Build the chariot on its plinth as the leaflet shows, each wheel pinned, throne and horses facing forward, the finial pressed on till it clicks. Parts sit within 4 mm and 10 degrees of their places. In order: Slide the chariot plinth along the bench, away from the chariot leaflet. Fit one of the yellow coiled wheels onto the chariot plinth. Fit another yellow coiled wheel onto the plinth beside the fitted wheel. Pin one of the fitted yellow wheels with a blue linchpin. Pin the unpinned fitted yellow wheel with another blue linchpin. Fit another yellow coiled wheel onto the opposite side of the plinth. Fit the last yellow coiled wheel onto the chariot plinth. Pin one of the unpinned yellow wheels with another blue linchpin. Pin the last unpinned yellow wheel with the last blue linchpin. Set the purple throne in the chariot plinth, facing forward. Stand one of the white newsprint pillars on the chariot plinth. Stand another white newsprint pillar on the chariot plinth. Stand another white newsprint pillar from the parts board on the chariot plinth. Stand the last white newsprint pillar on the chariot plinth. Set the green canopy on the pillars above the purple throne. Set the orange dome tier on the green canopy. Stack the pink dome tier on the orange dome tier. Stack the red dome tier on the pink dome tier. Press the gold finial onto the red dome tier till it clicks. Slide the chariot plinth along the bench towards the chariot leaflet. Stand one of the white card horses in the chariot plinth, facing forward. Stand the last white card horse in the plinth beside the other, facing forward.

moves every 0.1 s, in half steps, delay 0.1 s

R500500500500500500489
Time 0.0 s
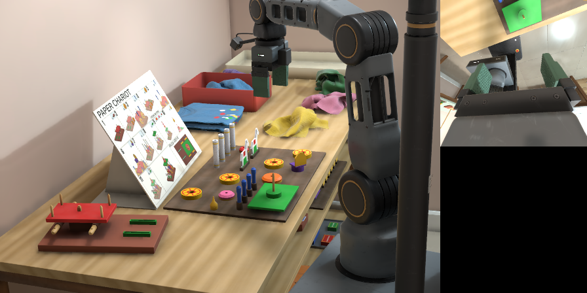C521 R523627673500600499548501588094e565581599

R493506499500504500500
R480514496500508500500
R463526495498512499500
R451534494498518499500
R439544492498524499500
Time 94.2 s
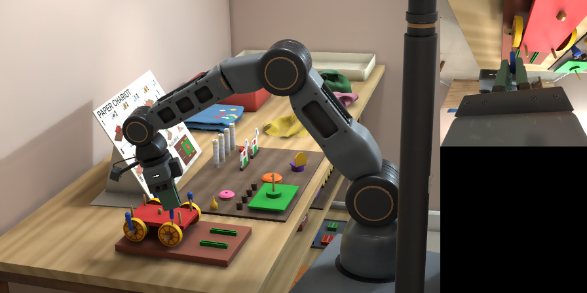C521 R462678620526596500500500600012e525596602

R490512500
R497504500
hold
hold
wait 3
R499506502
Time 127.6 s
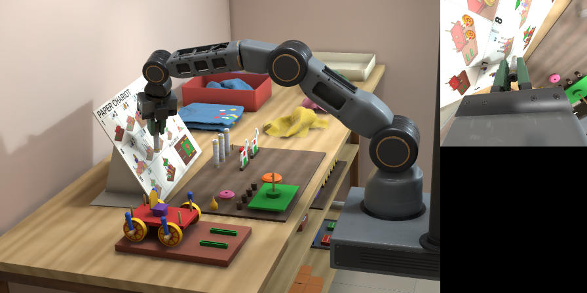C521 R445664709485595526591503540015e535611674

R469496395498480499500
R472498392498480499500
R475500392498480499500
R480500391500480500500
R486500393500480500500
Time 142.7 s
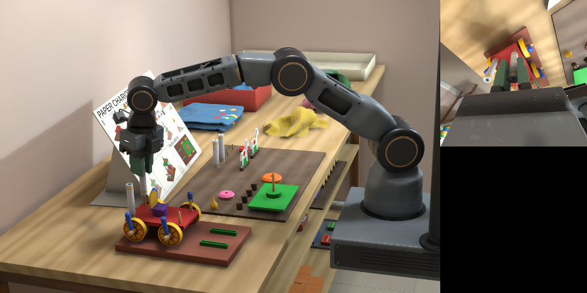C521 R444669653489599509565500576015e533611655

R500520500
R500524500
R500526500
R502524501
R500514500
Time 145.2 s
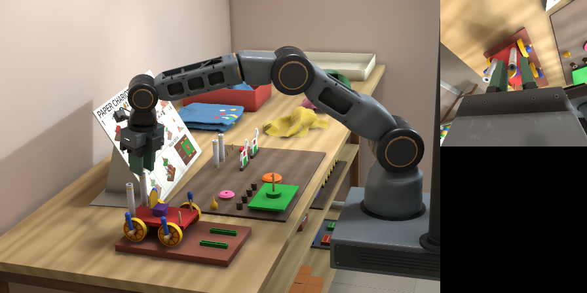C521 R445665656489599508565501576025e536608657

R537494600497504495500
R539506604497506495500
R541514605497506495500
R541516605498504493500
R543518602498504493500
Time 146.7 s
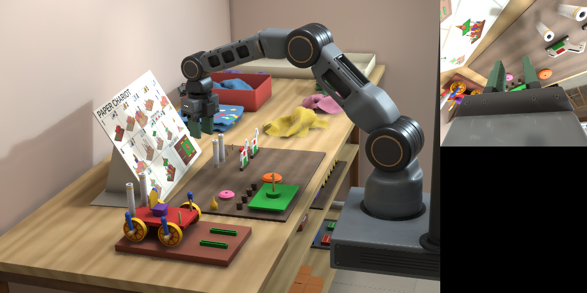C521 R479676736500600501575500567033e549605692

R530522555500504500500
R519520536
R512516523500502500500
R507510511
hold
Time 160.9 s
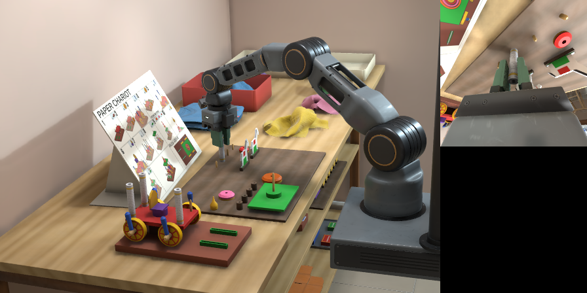C521 R489692759500600500576500566016e548616704

hold
R500500500500500500496
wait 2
R500490500
R500476500
R500462500
R499454494
R494454472
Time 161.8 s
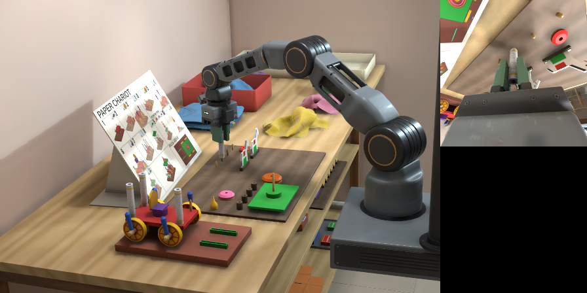C521 R489687759500600500576500566015e549613703

R489460444500502500500
R483468419
R482472405500502497500
R481476397
R481478394
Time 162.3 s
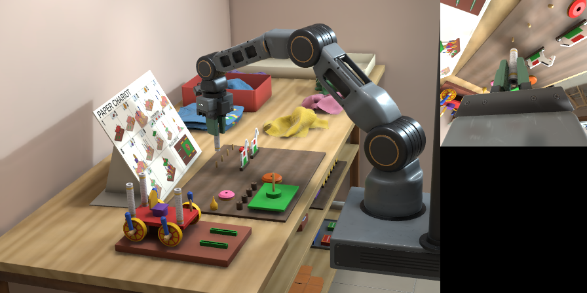C521 R486677741501600500576499564015e551602691

R481478394
R481478394
R482480392
R484480394
R484480394497500500500
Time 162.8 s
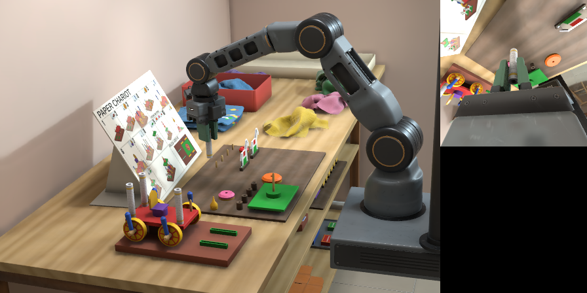C521 R481672712501600500576499564015e554595677

R485480392
R486482391
R486482393
R486482393499502502500
R488482395
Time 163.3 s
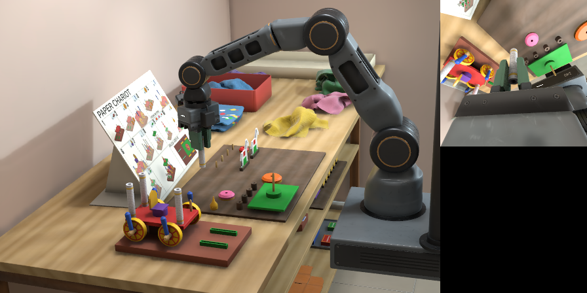C521 R477667683501600500577499564015e557591666

R489484393500500503500
R489486393
R488492397499500502500
R488500407
R488510423
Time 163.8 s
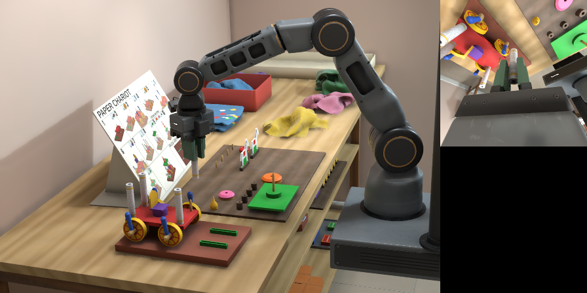C521 R475663655500600500577500564015e556591657

R490516440
R492516460
R495514475500500500500
R496508489
R498502496
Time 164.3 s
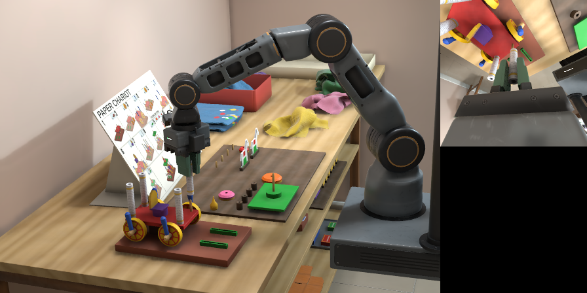C521 R473667643500600500577500564015e554593654

hold
hold
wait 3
R500508500
R500516500
R500516500
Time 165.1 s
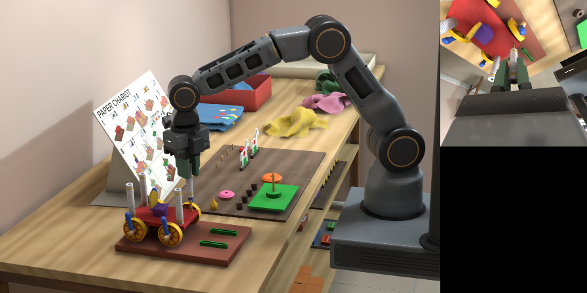C521 R472669643500600500577500564015e553593654

R500512500
R500510500
R500512500
R502520501
R502526501
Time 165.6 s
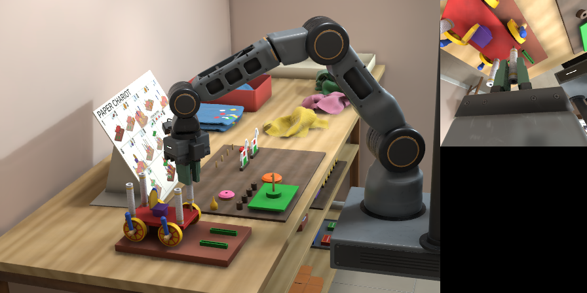C521 R473672643500600500577500564015e552594653

R500526500
R500522500
R500514500
R500506500
hold
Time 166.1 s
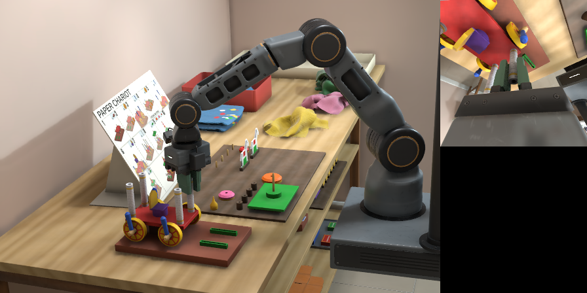C521 R472677643500600500577500564015e551594653

hold
hold
R500500500498500499510
hold
hold
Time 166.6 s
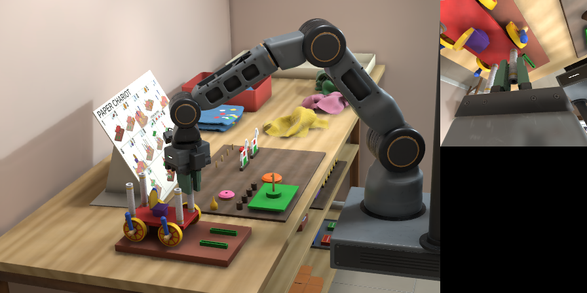C521 R472677643500600499577500564015e550595653

hold
hold
hold
hold
hold
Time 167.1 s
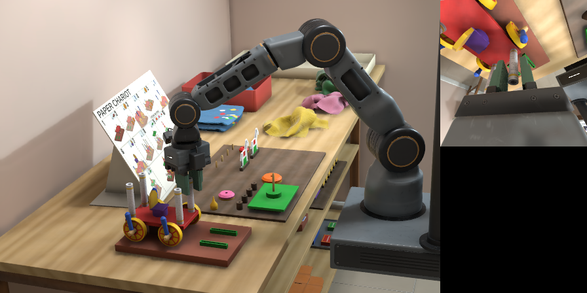C521 R472677642500600499577500564025e550595653

hold
hold
hold
R500486500
R500468500
R502452501502498501500
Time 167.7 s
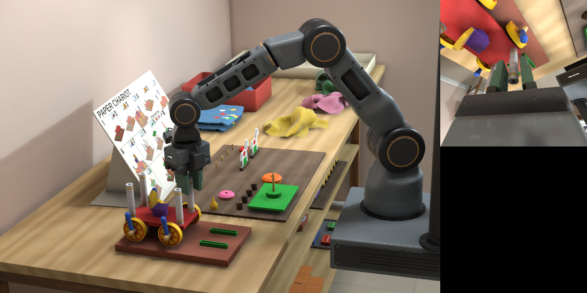C521 R472675642500600499577500564025e551594653

R506446508500496503532
R523452529499488504500
R541468554497480503500
R553494571498478499500
R556518577501478496500
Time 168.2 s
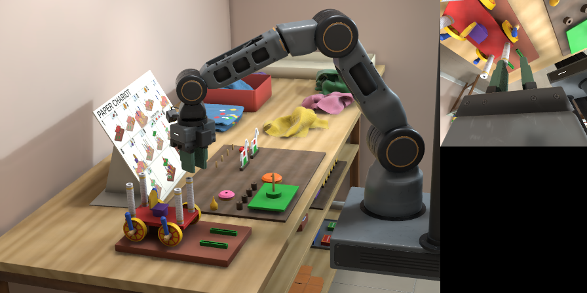C521 R478664650498600498570503572025e562588657

R559536576502480491500
R564542573500480490500
R569544567499480489500
R574540561499480489500
R582534554499480489500
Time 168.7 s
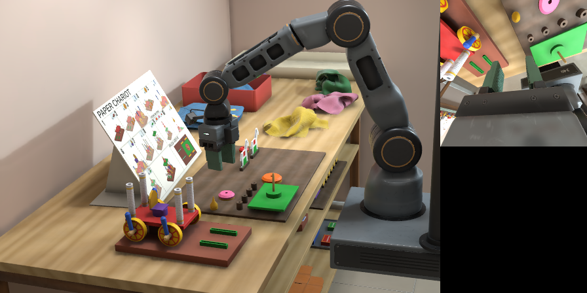C521 R495674670506600498555498584052e569585663

R586528550498480490500
R585524541496482492500
R579522533496484492500
R566522523495484493500
R553522517495486496500
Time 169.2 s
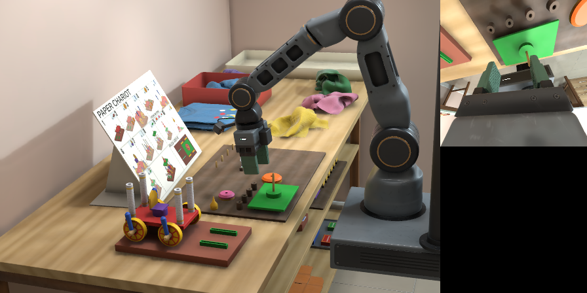C521 R517681681514599496540498592057e578583664

R538518510495490496500
R525514505497494497500
R512508502
hold
hold
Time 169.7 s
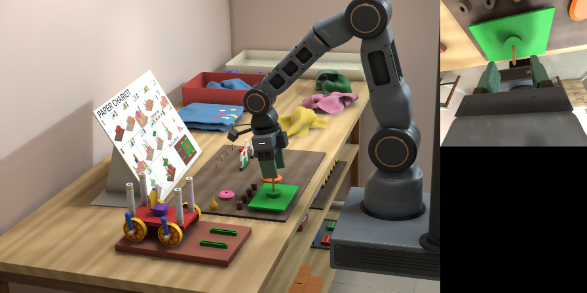C521 R524685683516599494533500594057e579582664

hold
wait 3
R499512502498500499500
R500526503
R500540503
R502548501
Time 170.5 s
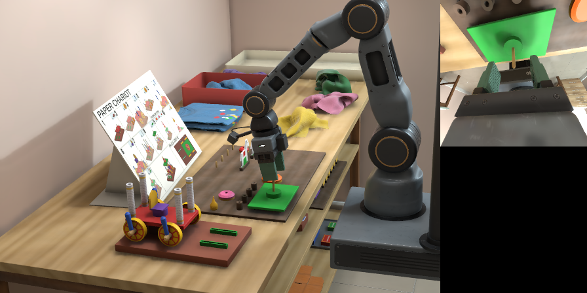C521 R524688684517598494534500594057e576583666

R500548500
R500540500
R500530500
R500522500
R500512500
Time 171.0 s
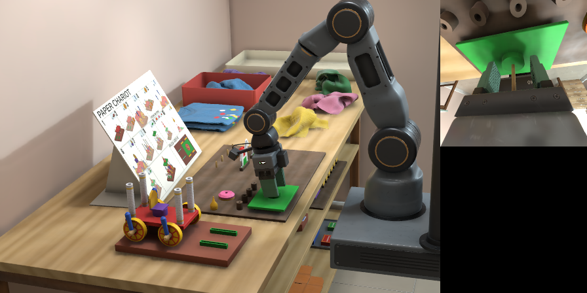C521 R524699684517598494534500594057e568586669

hold
hold
R500500500500500500477
hold
hold
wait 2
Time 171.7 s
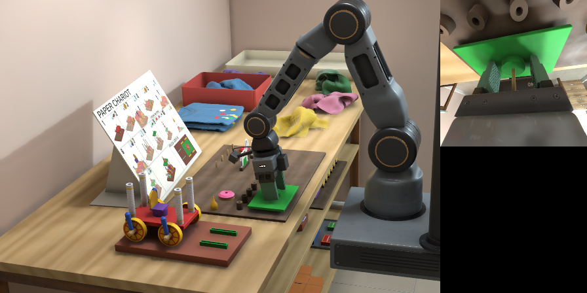C521 R524700684517598494534500594050e568586669

hold
hold
hold
R500498500500500500494
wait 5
R500488500
